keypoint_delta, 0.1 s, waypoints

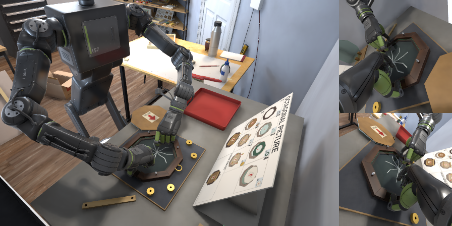R -81 609 429, 6 99 8, 63 -10 77, 26, tips 16 18 106, 16 75 108, 6 44 74, -10 41 66, -21 39 59. L -2 609 548, -5 99 -9, 48 11 87, 26, tips 16 -19 106, 16 -76 108, 6 -44 74, -10 -40 66, -22 -39 60. Base. Camera 632, 2 64 77, 100 -4 0

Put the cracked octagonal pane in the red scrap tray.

R501509501503501505497501498t501500500i500500500m500500500r500500500l500500500 L500509499497500495500501503t500500500i500500500m500500500r500500500l501500500 B500500500
